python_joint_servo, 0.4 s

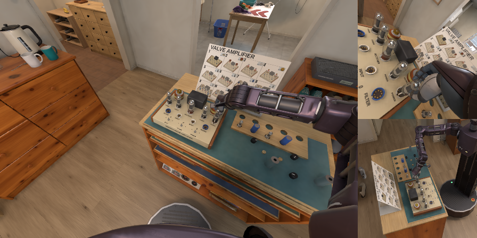R joints 87 47 -103 106 48 -59 71, 549 -144 142, 0 0 -100, 100 7 0, 23, tips 13 21 104, 20 56 106, 5 56 105, -9 36 47, -18 35 43. Torso joints 752. Base. Head 5 52. Camera 126 3 607, 61 5 -79, 8 -100 0
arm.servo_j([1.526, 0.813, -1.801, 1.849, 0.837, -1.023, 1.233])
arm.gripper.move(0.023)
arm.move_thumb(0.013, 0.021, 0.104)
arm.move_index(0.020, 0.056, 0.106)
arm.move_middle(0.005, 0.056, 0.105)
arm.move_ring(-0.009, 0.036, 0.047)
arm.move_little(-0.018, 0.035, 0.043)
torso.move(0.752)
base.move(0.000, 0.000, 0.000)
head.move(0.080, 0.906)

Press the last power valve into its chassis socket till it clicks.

arm.servo_j([1.496, 0.806, -1.804, 1.833, 0.806, -1.006, 1.244])
arm.gripper.move(0.007)
arm.move_thumb(0.014, 0.032, 0.102)
arm.move_index(0.019, 0.050, 0.103)
arm.move_middle(0.005, 0.051, 0.103)
arm.move_ring(-0.009, 0.035, 0.047)
arm.move_little(-0.018, 0.034, 0.043)
